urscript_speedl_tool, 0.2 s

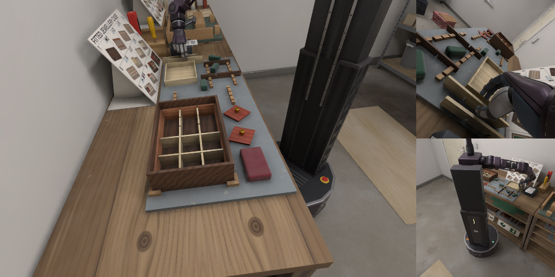R -143 399 1038, 1 100 -3, 7 -3 -100, 21, tips 12 23 105, 19 56 105, 5 56 105, -8 34 56, -18 33 50. Base. Camera 1319, -5 68 73, 100 7 0

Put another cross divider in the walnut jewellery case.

speedl(in_tool([-0.001, -0.003, 0.037, 0.00, 0.00, 0.00]), a=5)
rq_move(211)
set_thumb([0.000, 0.014, 0.000])
set_index([0.000, -0.014, 0.000])
set_middle([0.000, -0.020, 0.000])
set_ring([0.000, 0.000, 0.000])
set_little([0.000, 0.000, 0.000])
set_base([0.000, 0.000, 0.00])
